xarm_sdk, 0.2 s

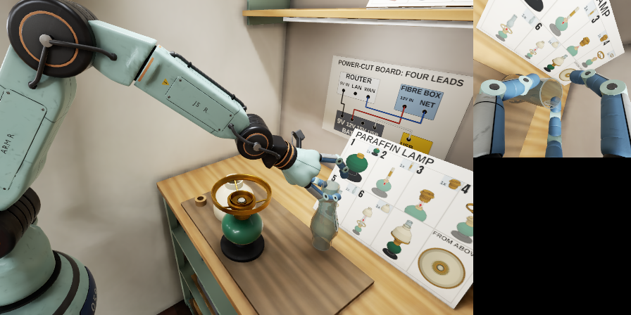R 668 -138 232, 77 -17 -61, 11 -91 40, 46, tips 0 -28 145, 32 18 147, -21 19 149. Camera 266 -525 613, 32 80 -50, 92 -39 -2
arm.set_servo_cartesian([667.6, -138.4, 232.1, 146.9, -43.2, 31.0])
arm.set_gripper_position(278)
arm.move_thumb(0.0, -28.4, 145.3)
arm.move_index(31.6, 18.3, 146.7)
arm.move_middle(-21.4, 19.2, 149.4)

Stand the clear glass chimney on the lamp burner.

arm.set_servo_cartesian([666.6, -138.6, 254.1, 146.9, -43.2, 31.0])
arm.set_gripper_position(189)
arm.move_thumb(0.0, -16.7, 141.0)
arm.move_index(31.6, 18.9, 146.9)
arm.move_middle(-12.2, 6.5, 145.2)
